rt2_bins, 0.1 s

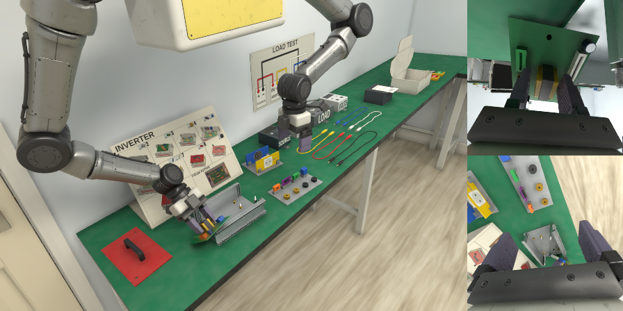R -49 -227 232, 0 0 -100, -96 27 0, 94. L 28 104 71, -65 -15 -74, 12 -99 10, 42. Base. Camera -550 444 694, 66 -55 -52, -68 -72 -10

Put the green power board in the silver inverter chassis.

0 128 128 128 128 128 128 0 128 128 128 128 128 128 249 128 128 128
